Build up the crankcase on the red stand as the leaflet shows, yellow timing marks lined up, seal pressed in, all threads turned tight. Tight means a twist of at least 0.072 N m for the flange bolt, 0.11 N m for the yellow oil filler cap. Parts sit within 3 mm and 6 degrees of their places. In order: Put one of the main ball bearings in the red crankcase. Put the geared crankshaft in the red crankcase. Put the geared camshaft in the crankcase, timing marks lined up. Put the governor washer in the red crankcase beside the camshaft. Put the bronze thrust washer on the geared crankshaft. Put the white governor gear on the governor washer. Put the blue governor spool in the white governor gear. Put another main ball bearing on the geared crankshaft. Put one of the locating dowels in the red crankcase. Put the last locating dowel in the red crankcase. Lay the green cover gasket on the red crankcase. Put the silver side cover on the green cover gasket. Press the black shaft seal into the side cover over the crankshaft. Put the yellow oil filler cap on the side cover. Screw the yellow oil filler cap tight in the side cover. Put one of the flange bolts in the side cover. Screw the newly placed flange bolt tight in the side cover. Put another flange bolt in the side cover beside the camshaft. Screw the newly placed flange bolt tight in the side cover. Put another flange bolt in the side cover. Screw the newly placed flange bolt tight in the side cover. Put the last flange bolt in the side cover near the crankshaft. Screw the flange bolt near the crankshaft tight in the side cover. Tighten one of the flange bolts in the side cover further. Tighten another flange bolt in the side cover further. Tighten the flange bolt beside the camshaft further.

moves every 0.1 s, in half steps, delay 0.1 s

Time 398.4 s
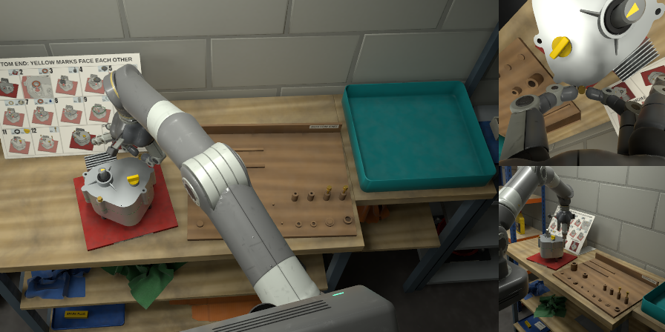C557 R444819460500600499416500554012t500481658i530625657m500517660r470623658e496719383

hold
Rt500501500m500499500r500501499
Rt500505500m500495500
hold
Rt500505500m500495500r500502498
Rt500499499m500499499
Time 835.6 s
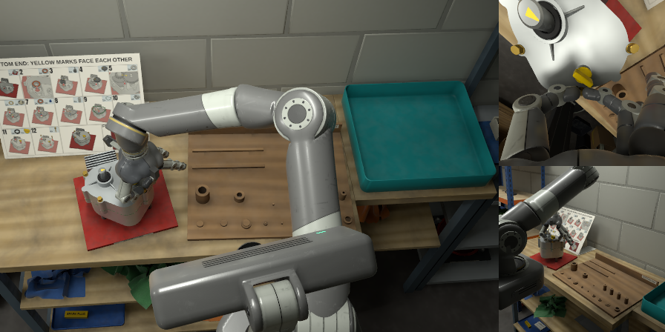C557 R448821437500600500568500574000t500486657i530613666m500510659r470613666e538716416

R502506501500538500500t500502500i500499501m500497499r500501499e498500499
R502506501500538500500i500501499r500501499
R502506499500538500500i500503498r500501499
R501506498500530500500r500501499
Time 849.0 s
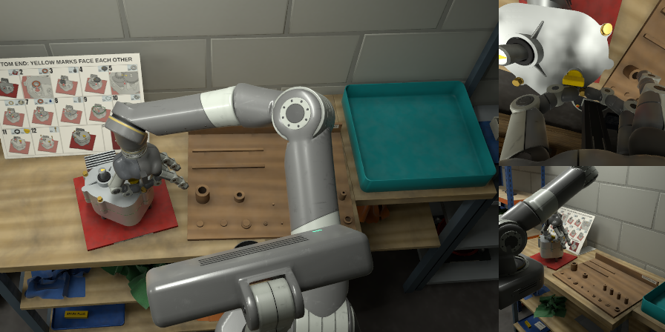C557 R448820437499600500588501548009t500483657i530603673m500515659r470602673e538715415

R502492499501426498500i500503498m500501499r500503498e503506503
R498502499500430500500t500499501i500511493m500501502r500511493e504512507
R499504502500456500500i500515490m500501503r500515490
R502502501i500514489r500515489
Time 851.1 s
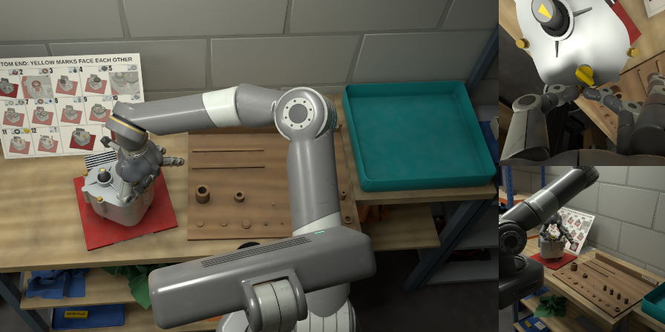C557 R448820437500600500555500583004t500484658i530614665m500512660r470617663e539716416

R502514501500506500500i500497502m500491496r500499501
R502516501498510499500t500507496i500497502m500490495r500498501
R502516501498522499500i500497502m500489495r500496503
R502516501501534498500i500497502r500498501
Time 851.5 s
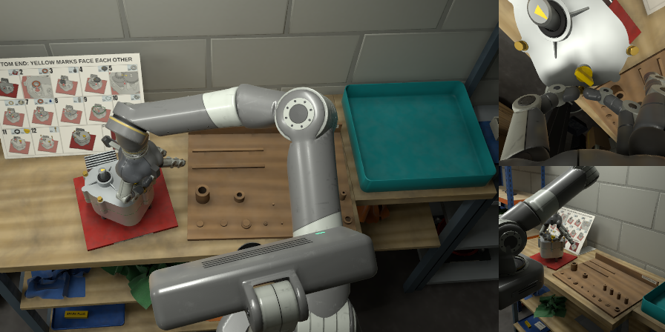C557 R448820437499600500561501579004t500485657i530611667m500512659r470615665e539716416

R502514501501538498500e497506503
R502514501500540500500t500509497i500497502m500487495r500505497
R501512502498542499500i500497502m500486493r500504497
R501512502498540499500t500509496i500496502m500484492
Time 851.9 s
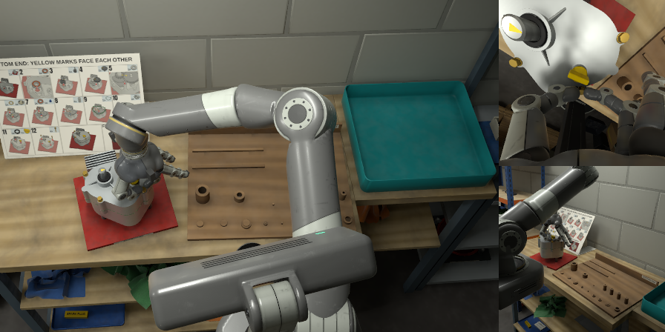C557 R448821436499600500581501559005t500485657i530608669m500513660r470612668e538715416

R502512501500540500500t500510496r500499500
R502512501500540500500i500497502m500483491r500496502e498504501
R502512501499540498500t500511495i500498501m500482490r500495503e499506502
R501512498499538498500i500497502m500481490r500493504e496504501
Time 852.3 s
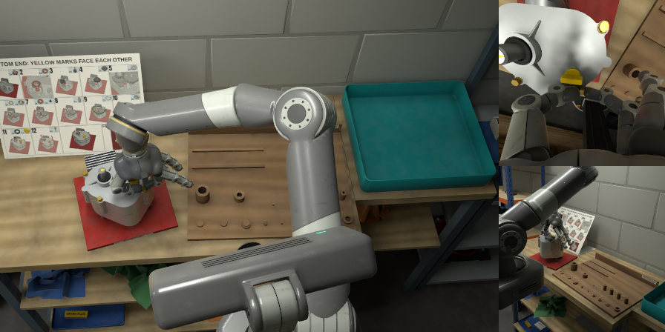C557 R448821437499600500595501532006t500484657i530604672m500513660r470610668e538715416

R501512498500524500500t500512494i500497502m500481489r500492505
hold
Ri500497501m500482490r500494503
Rt500510495m500481489
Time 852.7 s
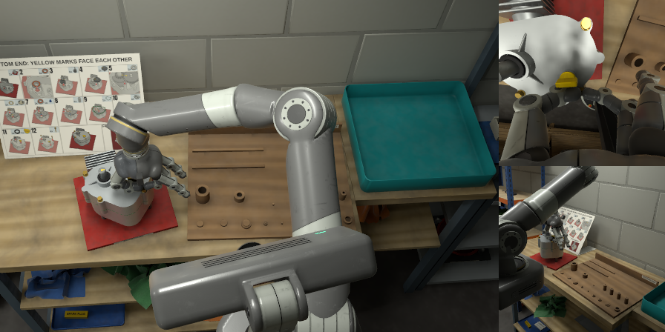C557 R449821437499600500598501518001t500487656i530601674m500511658r470602673e538715415

Rt500508496m500485492r500498501
R501504498t500503499i500501500m500494498r500502499
R501498498500496500500t500499500i500502500m500501500r500503499
R499494498500492500500t500498500m500502500
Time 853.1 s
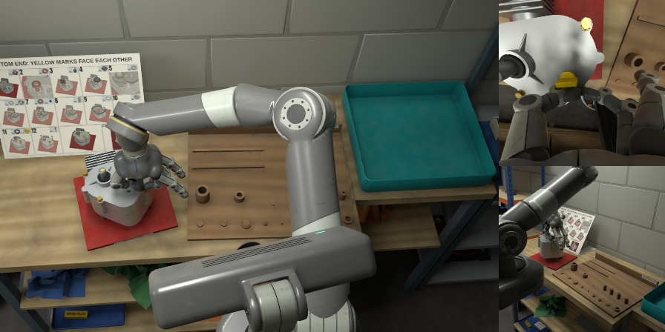C557 R449821437500600500598500519002t500486656i530601674m500511659r470601673e538714415

R499492498500492500500t500497500m500503500
R500492500
Ri500504497m500502500r500504498
R500498500t500498500i500513492m500502500r500513492
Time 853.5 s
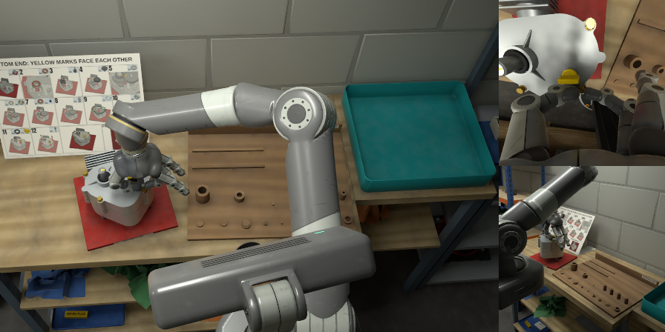C557 R449819437500600500597500523007t500484656i530602673m500514659r470603673e538714415

Rt500498501i500518488m500502501r500514491
Ri500514490m500502501r500510492
Ri500510492r500506495
Rt500499501i500507494r500505496
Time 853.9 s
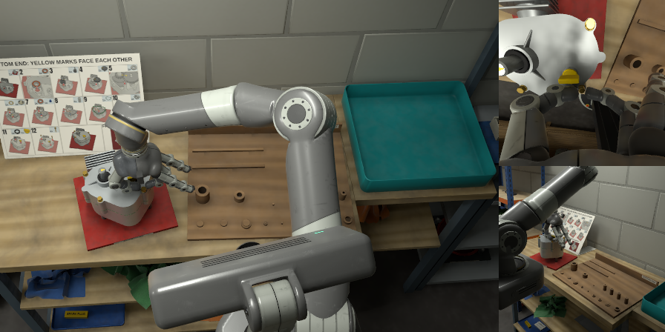C557 R448819437500600500597500523011t500482657i530620661m500516660r470615665e538714415

hold
R500500500500492500500
R500502500500458500500i500501499r500505496
R500502500500422500500r500505496e504510507
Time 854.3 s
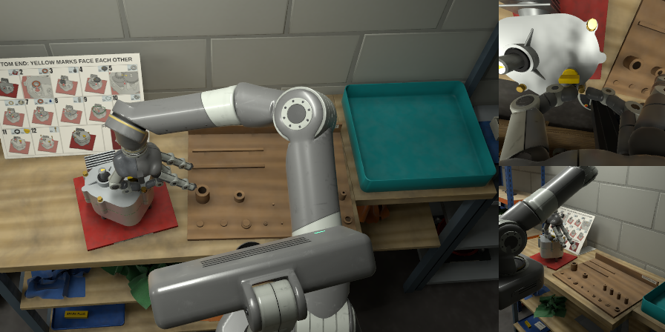C557 R448819437500600500593500536011t500482658i530624657m500516660r470621661e538714415

R500502500500406500500
R502502501500406500500e505510505
R502502501500436500500
R500504500500476500500
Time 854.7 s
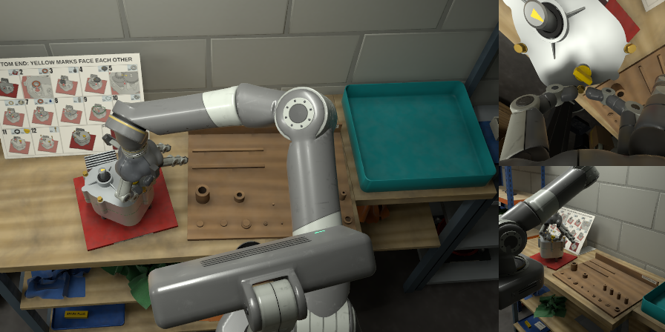C557 R449820437500600500554500584012t500481658i530624657m500516660r470624657e539716416

hold
hold
hold
Rt500505500m500495500
hold
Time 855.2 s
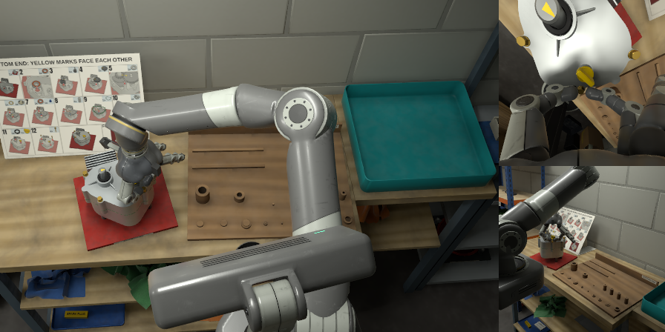C557 R448820437500600500552500585011t500482658i530624657m500516660r470625657e539716416

Rt500505500m500495500
Rt500499500m500495500
Rt500502498i500499501m500495497r500498501
Ri500497503r500496503
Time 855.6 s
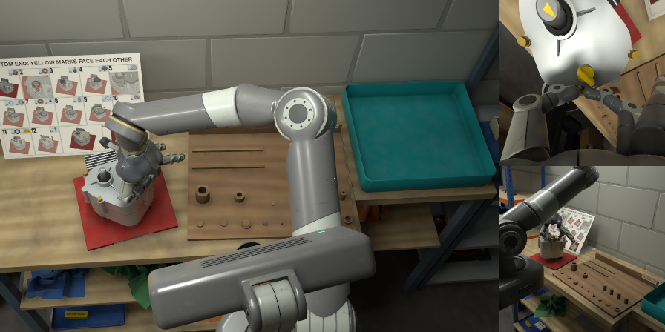C557 R448820437500600500552500585005t500483659i530624657m500511660r470624658e539716416

Rt500505497i500496503m500495497r500496504
Rt500505498i500498502m500496498r500496503
Ri500498501m500495498
R500502500i500497502r500499501
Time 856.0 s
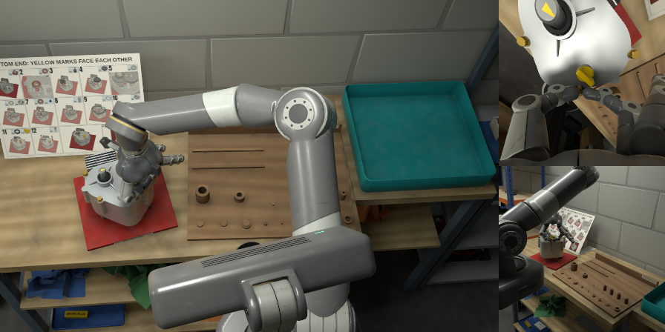C557 R448820437500600500552500585004t500484658i530621660m500512660r470616664e539716416

R500506500t500505497m500493497
R502508501t500506497i500496503r500504496
R502512501m500492496r500501499
R502514501i500496503m500491496r500499500
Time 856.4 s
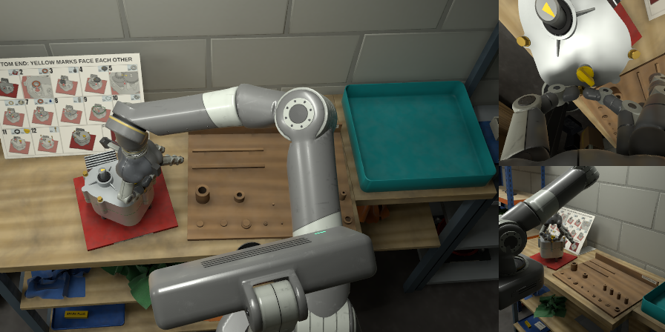C557 R448820437499600500552500585005t500484658i530616664m500512659r470618662e539716416

R502516501t500507497m500490496r500495503
hold
R502516501t500508496i500498502m500489495r500496503
hold
Rt500509496i500497502m500487495r500497502
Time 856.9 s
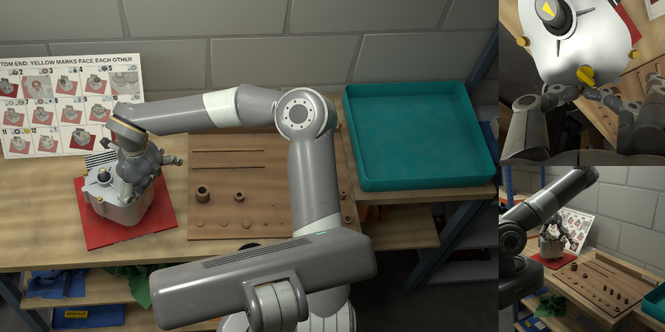C557 R448820437499600500553500585005t500484657i530613666m500512659r470613666e539716416

hold
Rt500509496m500486494r500498502
R502516501500504500500t500510495i500498501m500485493r500498501
R502516501500516500500
R502516501499526498500t500511495i500498501m500483492r500498501
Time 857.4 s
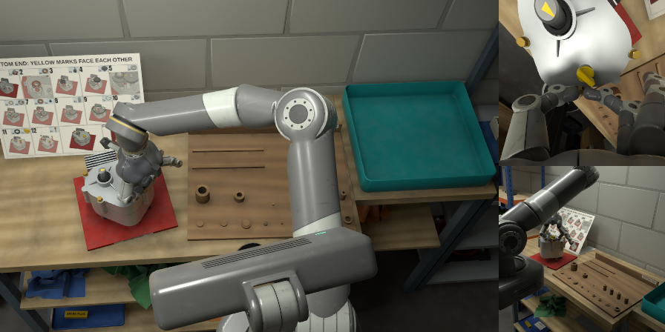C557 R448820437499600500555500583005t500484657i530610668m500512659r470609668e539716416

R502516501499530498500e496510505
R502514501500530500500t500511494i500498501m500482491r500498502
R502514501500530500500
R502514501498530499500t500512494i500498501m500481490r500497502
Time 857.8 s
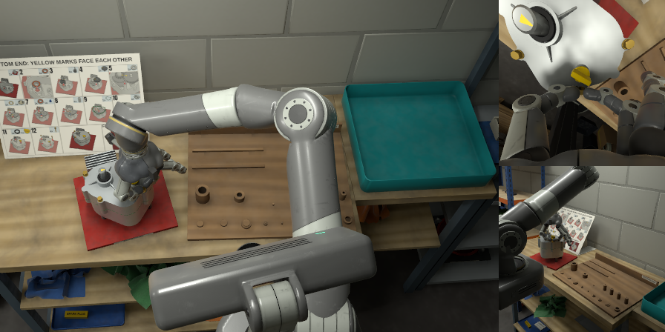C557 R448820437499600500572500569004t500485657i530607669m500512659r470608669e539716416

R502514501498530499500
R502514501500532500500t500513493i500498502m500479489r500498501
R502514501501532498500
R500514500499530498500t500514493i500497502m500478488r500498501e497508503
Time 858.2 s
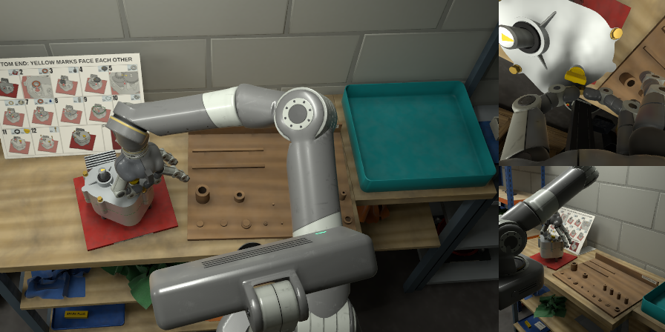C557 R448820437499600500586501551004t500485657i530606671m500512659r470605671e538715415

R500514500498530499500e501510504
R501514498500532500500t500515492m500477487r500497501e499506504
R501514498500532500500i500498501m500477486r500497501
R501514498500526500500
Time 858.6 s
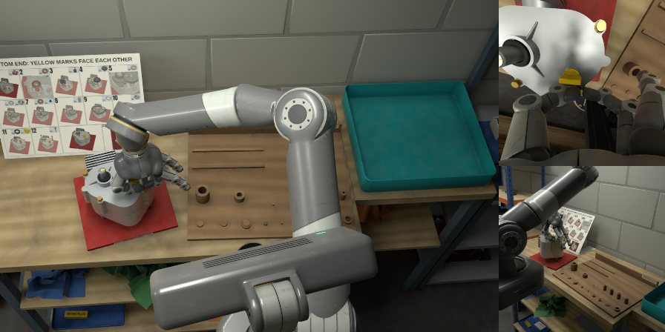C557 R449821437499600500595500530002t500486657i530603672m500511659r470602672e538715416

Rt500515491i500498501m500476485r500499501
R501514498499504498500
Rt500516490i500497501m500475484r500498501
Rm500474483r500497501
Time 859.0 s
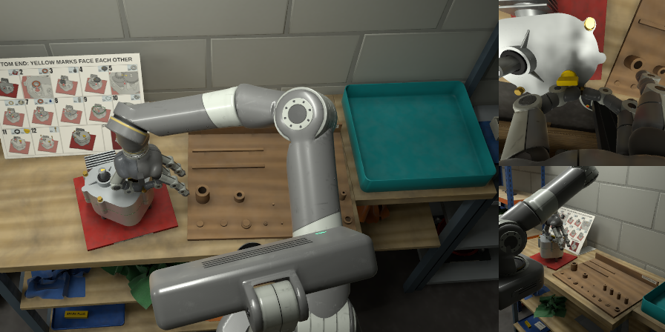C557 R449821437500600500597500522003t500486657i530601673m500511659r470601673e538715416

R501512498t500510494i500499500m500483491r500499501
R501504498500500500500t500502499i500502499m500496499r500502499
R501498498500498500500t500499500m500501500
R501496498500494500500t500497500m500503500
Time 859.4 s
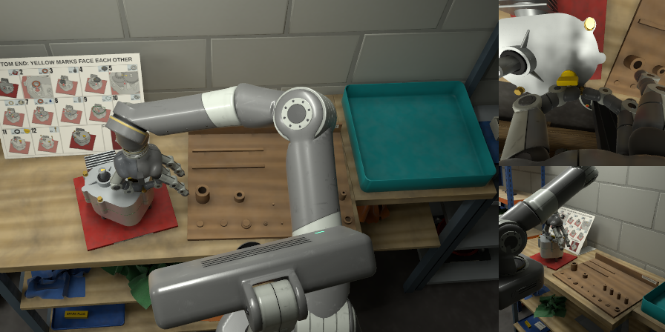C557 R449820437500600500597500523003t500485658i530600673m500511659r470601673e538715415

R501494498500494500500t500496500m500504500
R500494500500496500500t500497500
Ri500511494r500511494
R500498500i500518489m500502500r500514491
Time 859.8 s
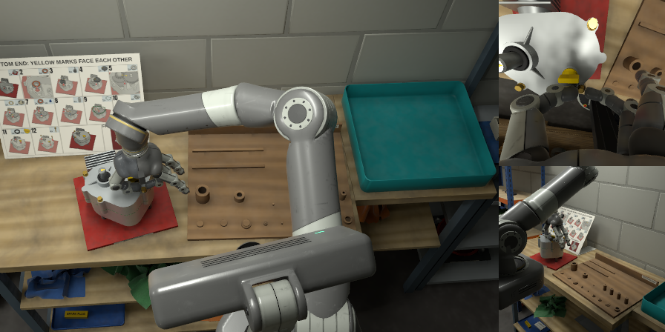C557 R449819437500600500596500527010t500482658i530603672m500515659r470604672e538714415

Ri500518488r500515490
Ri500512491r500513491
Ri500507494m500500501r500509493
Rm500500501r500506495
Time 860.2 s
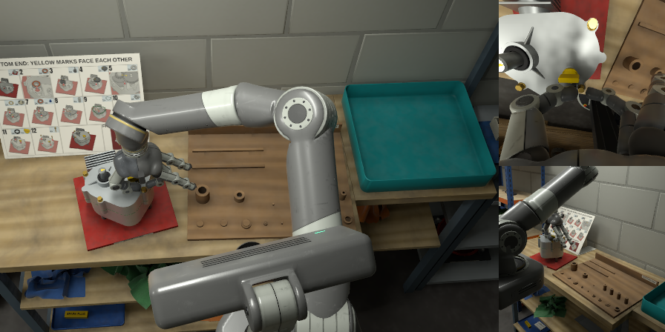C557 R449819437500600500596500527012t500482657i530622659m500516660r470622660e538714415

Ri500502498
R500502500500486500500
R498502499500454500500i500501499
R498502499500440500500e503510505
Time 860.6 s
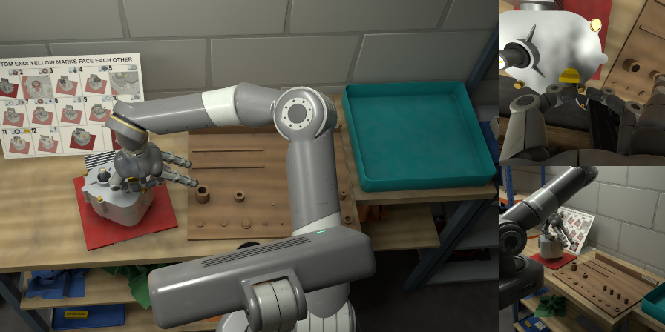C557 R449819437500600500591500542012t500481658i530624657m500517660r470624657e538714415

R500504500500464500500
R502504501500490500500
hold
hold
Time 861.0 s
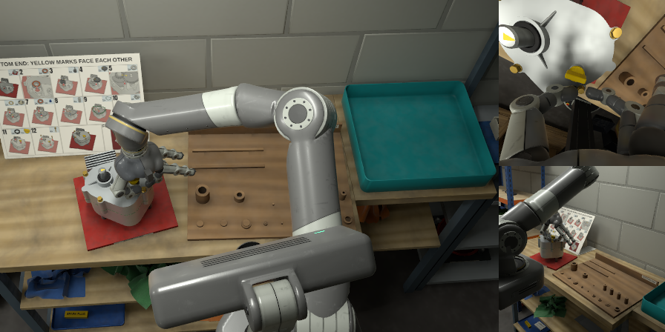C557 R449820436500600500583500556012t500481658i530624657m500517660r470624657e539715416

Rt500505501m500495500
hold
Rt500505500m500495500
Rt500500499m500495500
Rt500502498i500498501m500494497r500499501
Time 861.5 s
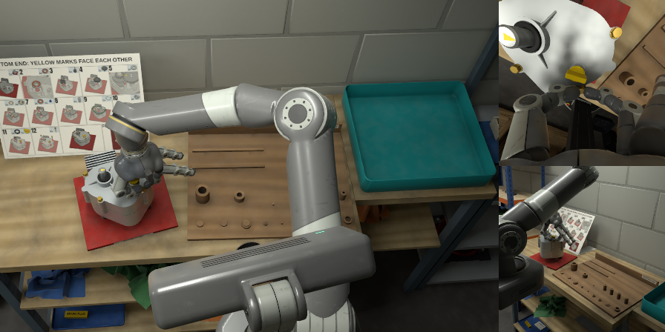C557 R449820437500600500583500556005t500484658i530624658m500512661r470624657e539715416

Ri500496503r500496503
Rt500504498i500496504r500495504
Rm500495497r500496504
R500502500t500505498i500496504m500494497r500497503
R500504500t500505497i500499501m500493496r500496503
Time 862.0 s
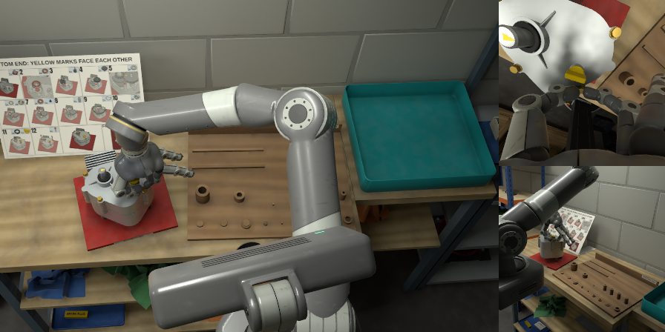C557 R449820437500600500583500556004t500484658i530620661m500512660r470620662e539715416

R500506500t500506497i500499500m500492496r500499501
R500508500m500491495r500499501
R500512500t500506497i500499501m500490495r500498501
R500514500t500507497i500495504r500500499
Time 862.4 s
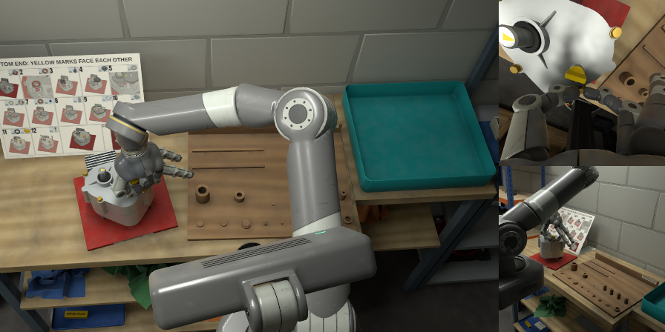C557 R449820437499600500583500556005t500485658i530619662m500512660r470617664e539716416

R500516500t500507497m500489495r500500499
Rt500507496i500498501m500488494r500497502
R500516500t500508496i500498501m500487494r500495504
Ri500497502m500486494
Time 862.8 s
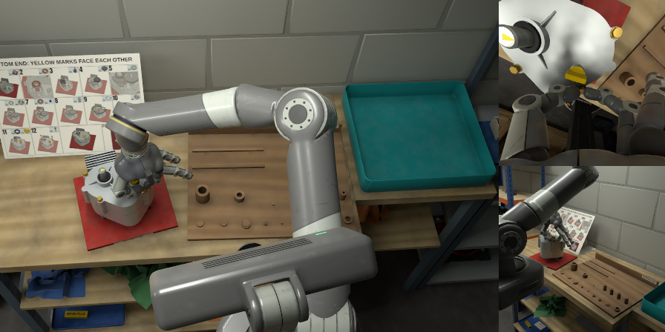C557 R448820436499600500583501556005t500485657i530614665m500513659r470614665e538716416

hold
Rt500509496i500497502m500485493r500497502
hold
R502516501500504500500t500510495i500498501m500483492r500497502
R502516501500514500500
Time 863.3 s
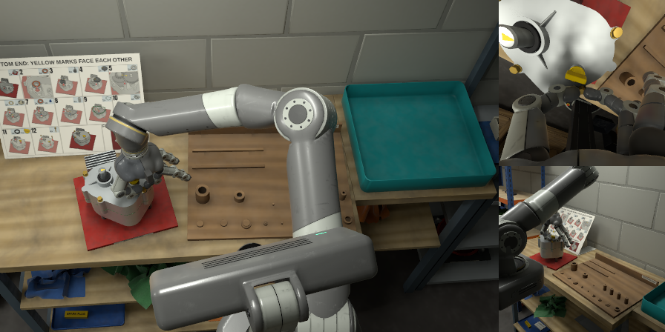C557 R448820436499600500584501555005t500485657i530610668m500513659r470610668e539716416

R502516501499522498500t500511495i500498501m500482491r500498501
R500516500499526498500
R500514500500528500500t500512494i500498502m500481490r500498501
R502514501500528500500e501508504
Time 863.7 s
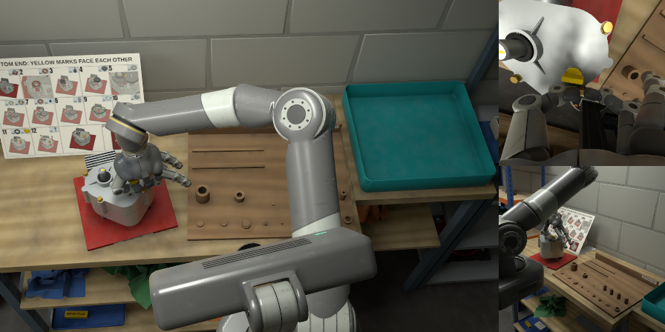C557 R448820437499600500592500538004t500485657i530608669m500513659r470607670e538715415

R502514501498528499500i500497502m500479489r500498501
R500514500498528499500t500513493i500499501r500498502
R500514500500524500500i500499500m500477487r500497502
R502514501501514498500
